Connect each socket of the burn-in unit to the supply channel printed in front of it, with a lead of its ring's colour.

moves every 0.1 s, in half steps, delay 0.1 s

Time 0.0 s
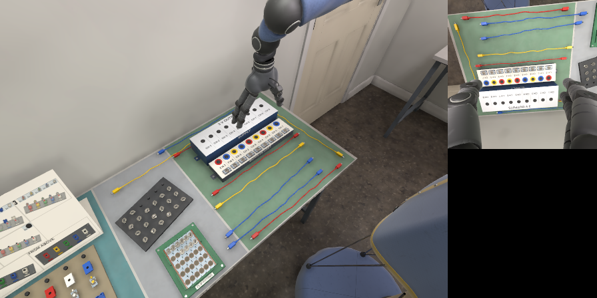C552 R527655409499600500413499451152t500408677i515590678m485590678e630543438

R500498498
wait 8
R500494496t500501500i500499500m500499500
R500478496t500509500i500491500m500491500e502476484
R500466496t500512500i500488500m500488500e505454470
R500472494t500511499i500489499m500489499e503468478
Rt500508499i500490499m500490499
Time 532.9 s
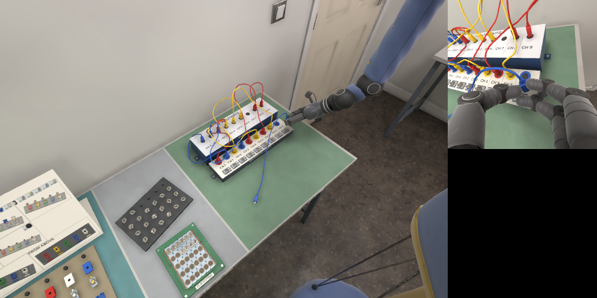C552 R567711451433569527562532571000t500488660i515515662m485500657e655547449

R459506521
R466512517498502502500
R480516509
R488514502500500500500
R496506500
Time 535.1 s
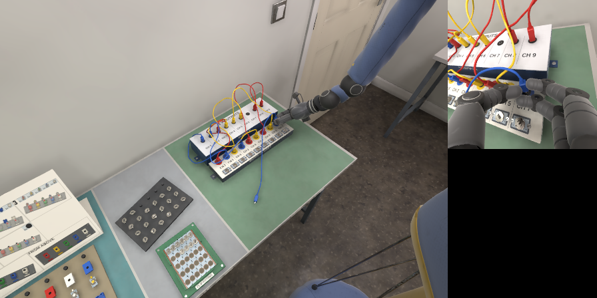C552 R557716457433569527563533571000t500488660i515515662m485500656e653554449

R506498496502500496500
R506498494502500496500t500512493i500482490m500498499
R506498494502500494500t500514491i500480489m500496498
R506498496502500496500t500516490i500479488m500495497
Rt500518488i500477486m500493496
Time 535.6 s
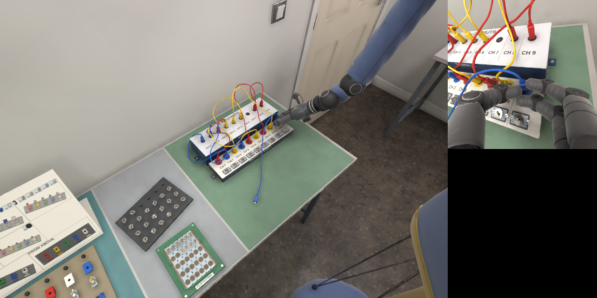C552 R558717456437572529564528571000t500488660i515515662m485500657e653553449

Rt500516489i500479487m500495496
Rt500518488i500477486m500494496
Rt500520486i500476485m500493495
Rt500522484i500474483m500491493
hold
R502498498
R502502498
R502504498
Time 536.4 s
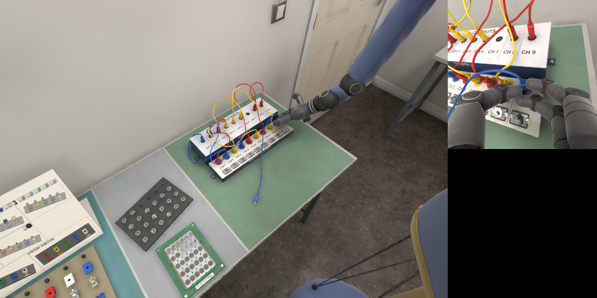C552 R558717456437572529564528572000t500488660i515515662m485499657e653553449

R502504498
R502504498
hold
hold
hold
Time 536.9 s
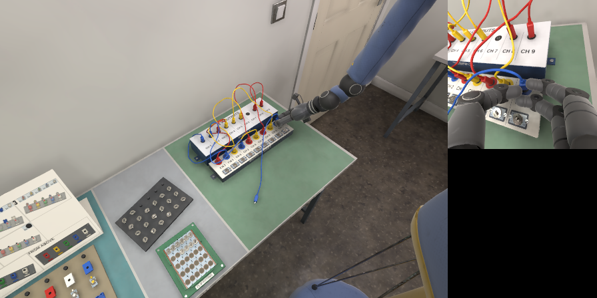C552 R558718456437572529564527572000t500488661i515515662m485499657e653553449

hold
hold
R502504496
R502506496
R500508496
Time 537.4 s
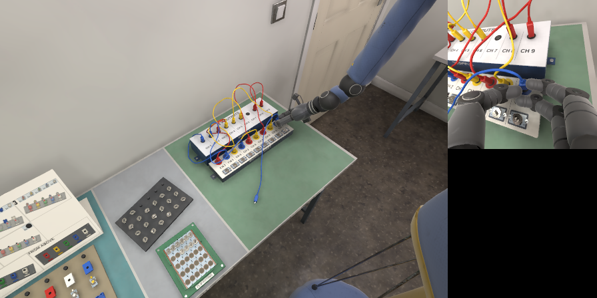C552 R558718456437572529564527572000t500488661i515515662m485499657e653554449

R500508498500500498500
R500510498496500492500
R500510498494500486500
R498506498491500482500
R500504498492500484500
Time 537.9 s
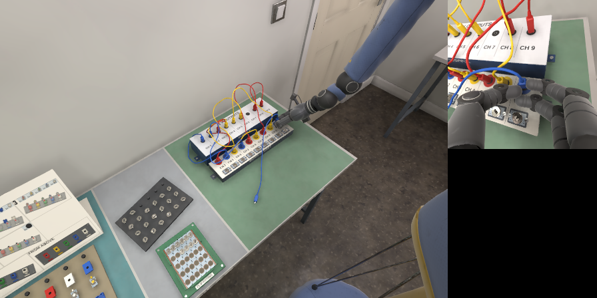C552 R558719456442577527566525571000t500488661i515515662m485498656e653553449

R500502498496500490500
R502502498498500496500
R502500498
hold
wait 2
Rt500523483i500475484m500492494
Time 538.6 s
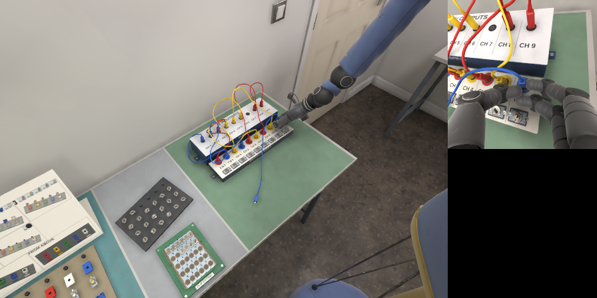C552 R558719456447581524568523570000t500488661i515515662m485498657e653550449

Rt500517489i500481490m500495496
Rt500505497i500494498m500498499
R500498498t500499500i500501500m500501500
Rt500498500i500502500m500503500
R500494500496504498500t500496500i500504500m500504500
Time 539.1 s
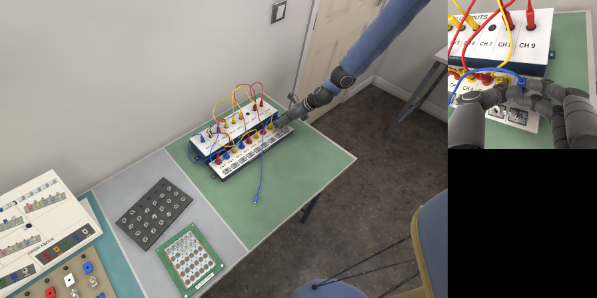C552 R558719456447581524568523570000t500487661i515515662m485499657e653550449

R496488500486514490500t500495500i500505500m500507500
R492482502476526485500t500492499i500507499m500517502
R492480502469532479500t500495498i500503499m500516503
R494478504467532477500i500499499
R492478506467532477500
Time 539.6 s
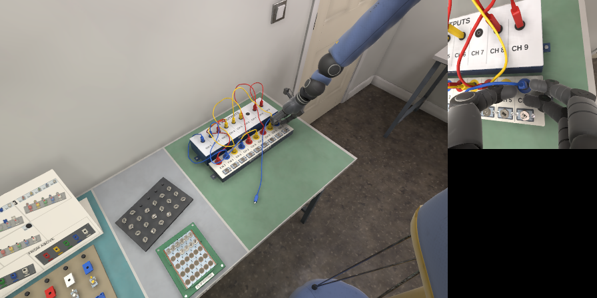C552 R557717456462591517582525551016t500479659i515521661m485515659e654548449

R490476508469532477500t500500499
R490476508469534477500
R490478508471532479500
R492486504482520487500
hold
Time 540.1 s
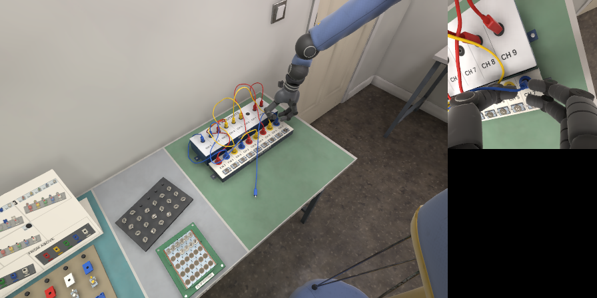C552 R556713457482598498597518519015t500480658i515519660m485518660e651552450

hold
Rt500499501
Rt500500501i500499500
R498498498t500504501i500495500m500496501
R494496498t500505501
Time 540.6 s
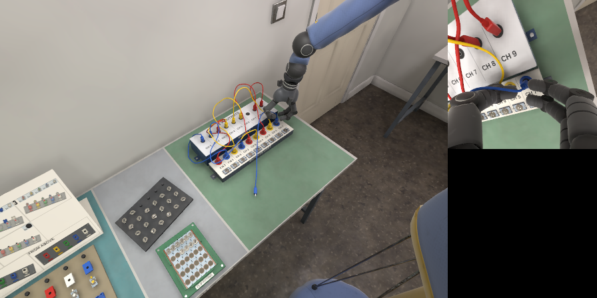C552 R556712457483599497597517518015t500481658i515518660m485518660e651553450

R494496498i500495500m500495500
R498498498t500504500i500494500m500494500
Rt500503500i500495500m500494500
Rt500504500i500494500m500495500
R502498498t500504500i500494500m500494500
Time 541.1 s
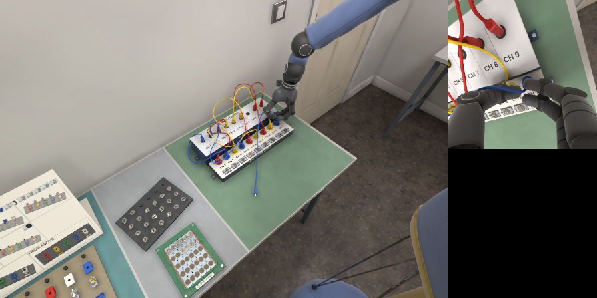C552 R555712457483599497597517518000t500488659i515510660m485510661e650553450

R502500498t500504500i500494500m500494500
Rt500504500i500495500
Rt500504500
R502500498t500505499i500498499m500498499
Rt500504497i500495497m500495497
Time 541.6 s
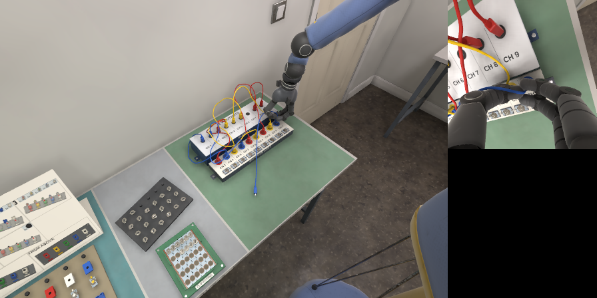C552 R555712457483599497597517517000t500491659i515505661m485505661e650554450

R502504498t500511492i500489493m500489493
R502508498t500518486i500483489m500483489
R502512498t500519485i500483488m500483488
R502516498t500518487m500484490
R504518496i500488492m500485490
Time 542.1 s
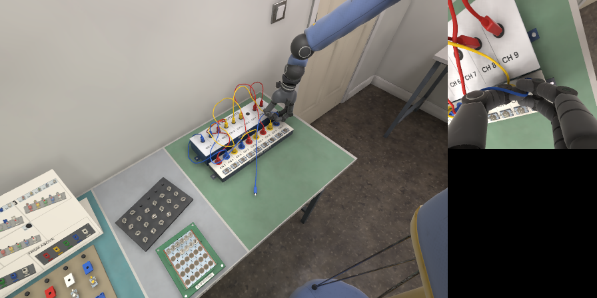C552 R554715457483598497597517517000t500495655i515498657m485502659e650555450

R506522496i500489493
R506528496t500515491
R506530496
R506530496
Rm500486492
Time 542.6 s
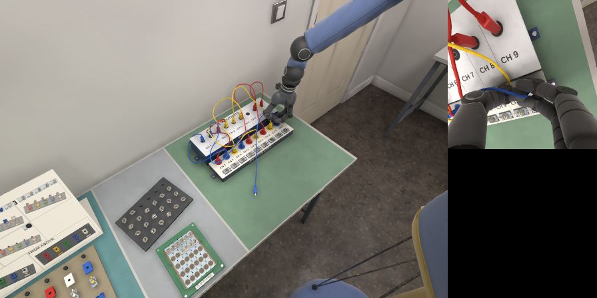C552 R554716457483598497597517517000t500496654i515498656m485501657e649557450

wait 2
R504518498t500514492i500490494m500487493
R504510498t500506497i500499498m500495497
R502502498t500492502i500513502m500510501
R500496498t500483505i500518502m500519502
R500494498t500481506i500516503m500516503
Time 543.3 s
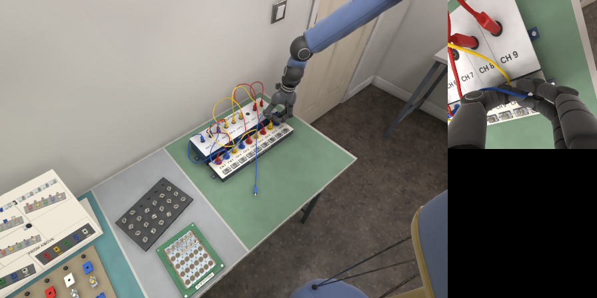C552 R554716457483599497597517517000t500494654i515500656m485502657e649556450

R502494496t500482505i500516503m500516504
R506492498t500487503i500515503m500513504
R510486500t500490503i500516504m500512504
R514482502t500493502i500516504m500510503
R508482498502498502500t500497501i500504501m500501500
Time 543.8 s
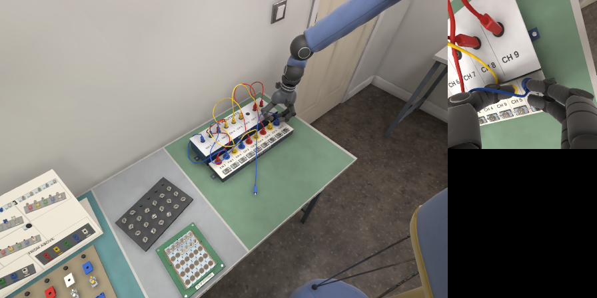C552 R555715457483599497597517518025t500473659i515520659m485522660e650555450

R508490496512486510500t500499500i500497500m500496499
R508498492525474517500t500502500i500495499
R510500490531470521500t500505499
R510500492533468523500t500506499
R510502492533468523500t500505499
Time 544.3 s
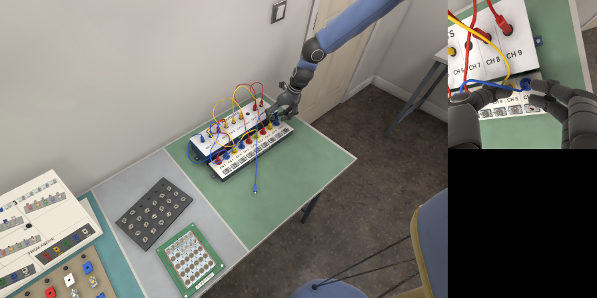C552 R557713457473596508591523536027t500472660i515522660m485522660e653547449

R510502492531468523500
R508502494531468523500
R510498494531470523500
R516476488520482515500e510490498
R517456479504496506500e520472491
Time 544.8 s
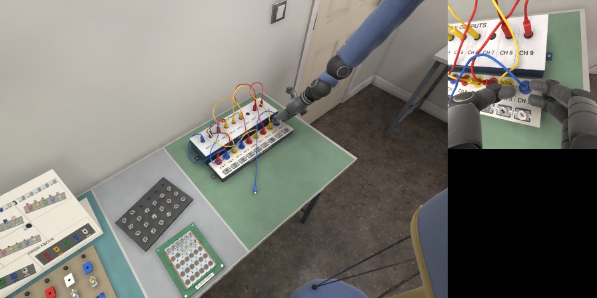C552 R558714456450583523570523567022t500477659i515521660m485521660e655544448

R505452460482510501500e516460492
R488460436462520497500e508470494
R472472425448528492500e504490498
R460486419442534486500e498516504
R454492415441538480500e488542508
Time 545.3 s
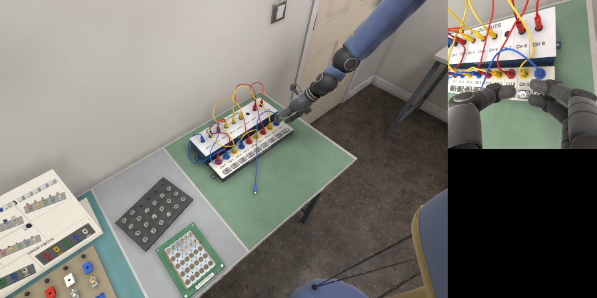C552 R557704443452587510577536552022t500477659i515521660m485521660e658536446

R449494411441538476500e474554513
R445498410443538472500e462574515
R445500408447538468500
R443504406449540463500
R443508408451540461500
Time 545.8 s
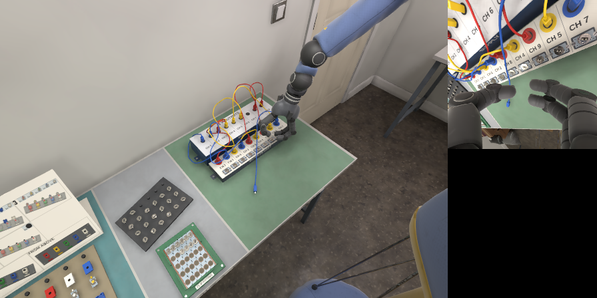C552 R544704419470592476595531501022t500477659i515521660m485521660e652552450

R445516408455538457500
R447522409459534455500e412616501
R453536413467528461500
R460546421477520471500
R476552435487510482500
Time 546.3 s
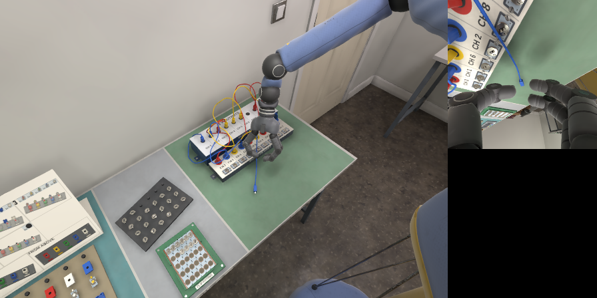C552 R530709394491584447592487463022t500477659i515521660m485521660e632580451

R485546450
R493538462
R497528474
R500514486
R500504496
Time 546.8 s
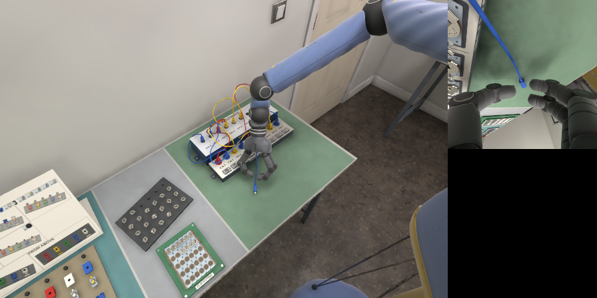C552 R525722381495582442589478460022t500477659i515521660m485521660e623595448

hold
hold
hold
R502498496
R502502492
R502504490
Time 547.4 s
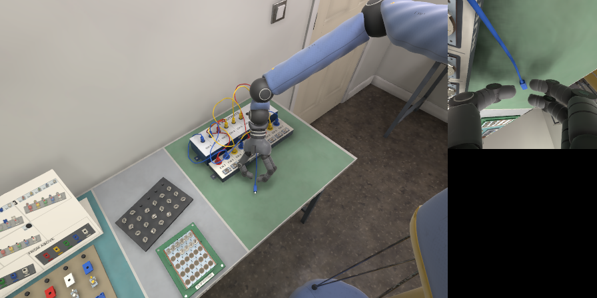C552 R525723381495582443589478460022t500477659i515521660m485521660e622596448

R502506490502498502500
R500506492
R500506490
R500504490
R500502490
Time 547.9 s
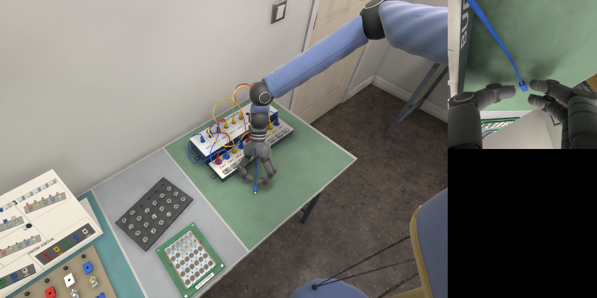C552 R525725378495582443590479461022t500477659i515521660m485521660e622597447

R500502492
R500502490
R500502490
R500502490
R500504490
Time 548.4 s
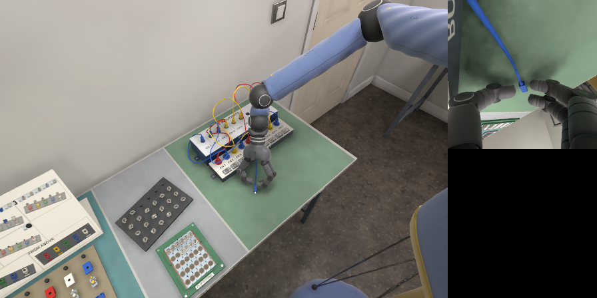C552 R524727376495582443590479461022t500477659i515521660m485521660e621599447

R500504490
R498502490
R498502490
R500502490
R500502490
